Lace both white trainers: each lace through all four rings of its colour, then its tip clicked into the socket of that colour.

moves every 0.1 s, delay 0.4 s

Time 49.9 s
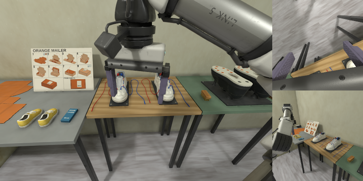C533 R502548305499600500403500524110e573533270 E514533

hold
R500498500
R500494500e500494500
R500489500e500488500
R500484500e501483500
R500479500e500480500
R500474500e498477500
R500475500e498478500
R500478500e499479500
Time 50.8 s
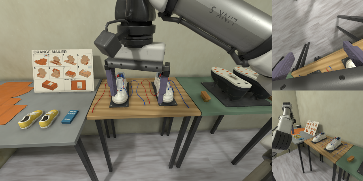C533 R502547305500600500403500524110e573533271 E514533

R500480500e500480500
R500481500e501480500
R500480500e501480500
R500479500e500479500
R500480500e500480500
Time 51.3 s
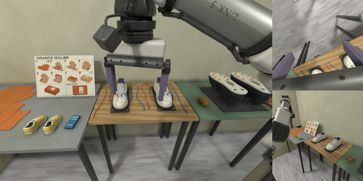C533 R502546305500600500403500524110e572533270 E514533

R500480500e500480500
R500481500e500480500
R500480500e500480500
R500480500e500480500
R500480500e500480500
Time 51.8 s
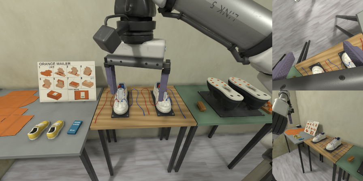C533 R502546305500600500403500524110e572533271 E514533

R500481500e500480500
R500481500e500480500
R500480500e500480500
R500480500e500480501
R500482500e501480500
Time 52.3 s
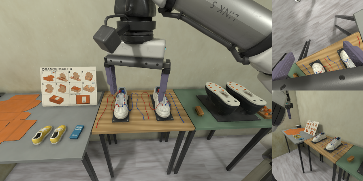C533 R502546304500600500403500524110e572533271 E514533

R500486500e502482500
R500492500e502489500
hold
hold
hold
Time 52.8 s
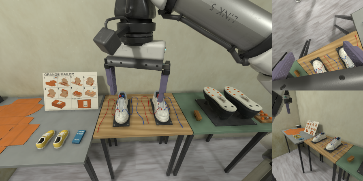C533 R502547305500600500403500524110e573533271 E514533

hold
hold
B502499502
B511497509
B524495521
B538492534
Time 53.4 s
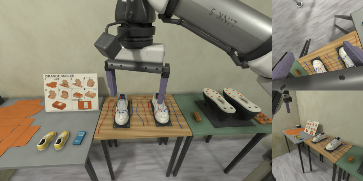C533 R502548305499600500403500524110e573533271 E514533

B550490544
B557488550
B559488552
B557488550
B552489546
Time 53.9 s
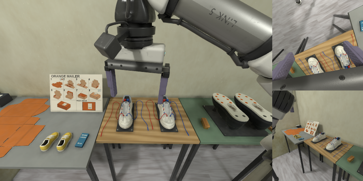C533 R502548305500600500403500524110e573533267 E514533

B543491538
B531493528
B517496515
hold
hold
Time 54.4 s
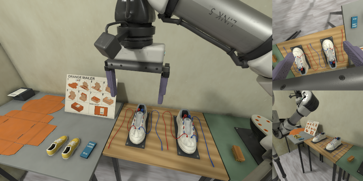C533 R502548304499600499403500524110e573533267 E514533

hold
hold
hold
hold
hold
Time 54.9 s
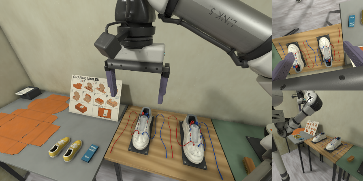C533 R502548305500600500403500524110e573533271 E514533

E491508
E468528
E438554
E417573
E418573
E440553
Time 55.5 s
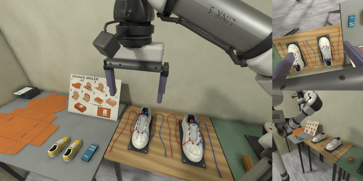C534 R501547305500600500403500523110e572532272 E513534

hold
hold
hold
hold
hold
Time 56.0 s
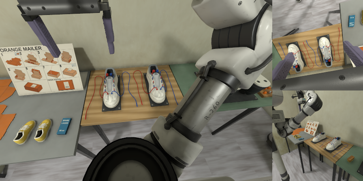C552 R472539302500600499401500487110e550524297 E492552

hold
R496510503501500500500
R490521507502501500500
R483535513503502501500
R478546517505503501500e497508510
R475553518506503501500e493512516
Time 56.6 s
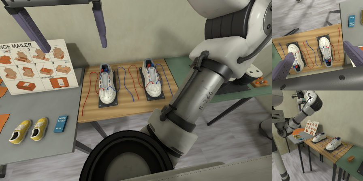C554 R470539301500600500401500484110e548524298 E491554

R474555519506503501500e487521526
R473556519506503501500e484521526
R473556520506503501500e482524527
R473556519506503501500e479527528
R474555519506502501500e479523524
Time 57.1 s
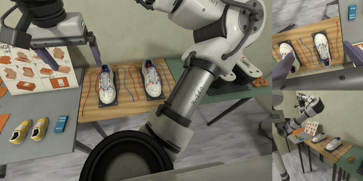C554 R460561309499600507401500488110e547528304 E491554

R478547516505502501500
R483536513504502501500
R488523509503501501500
R493514505502501500500
R497507502
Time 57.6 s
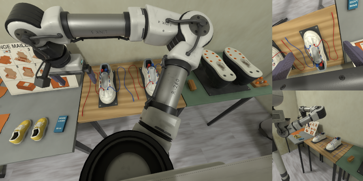C554 R446591319499599517400500493110e536541318 E491554

R499502501501500500500
hold
hold
R493514499498500500484
R486529498495500500460
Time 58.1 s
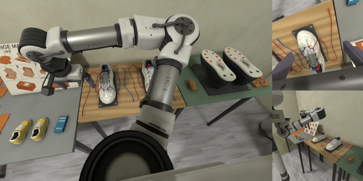C554 R441600322499598521400500495110e531543322 E491554

R478544498493501500460
R474553498492501500460
R473558497491501500500
R474558497491501500500
R479555498493501500500
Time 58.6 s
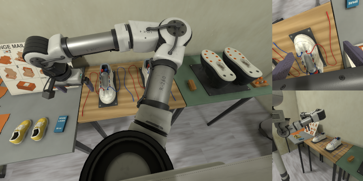C554 R437608322499599516400500495110e528546324 E491554

R486551498496500500500
R493542499498500501460
R498533500499500501460
R500519501500500500460
R500506500501500500465
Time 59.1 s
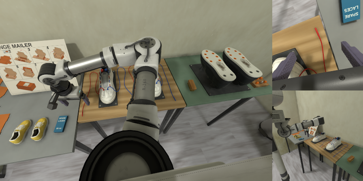C554 R425638320501600501400501497095e513563332 E491554

hold
R500499500
R500501500500498500495
R501510500500490500500
R501518500499482500500
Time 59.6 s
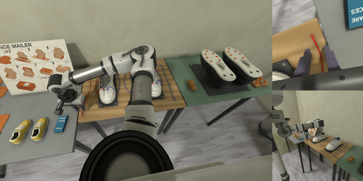C554 R423650320500600500400500497024e510571334 E491554

R501520500499486500500
R501516500500494500481
R500509500
R502509501
hold
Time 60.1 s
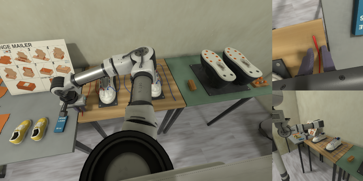C554 R424655320500600500402500480019e510573334 E491554

hold
hold
R502497503502521500500
R501484505503543501500e502495499
R499472505504553503500e505489499
R500468504504554503500e504487499
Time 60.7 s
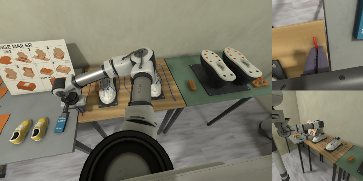C553 R423656320499600500403499478004e510575334 E491554

R503472508504555504500
R506479510504556506500
R510485512504556507500
R513488514504556508500
R514490515504555509500
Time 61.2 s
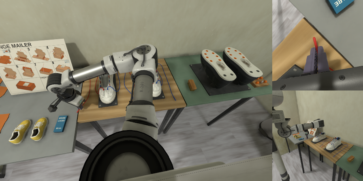C554 R423646322499600505411496546004e511570333 E491554

R513490515504555510500e516499496
R513490515504555511500e516502496
R513490514504555512500e516502496
R513491514504554513500e516504496
R513492514503554514500e516506496
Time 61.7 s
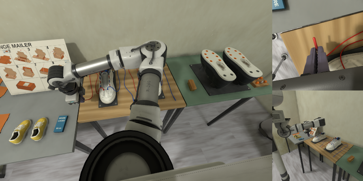C554 R429638328497599514494486599004e519566331 E491554

R514493513502554515500e515507495
R513494511502554516500
R513496510502554516500
R513497509502553517500
R513498508501553518500
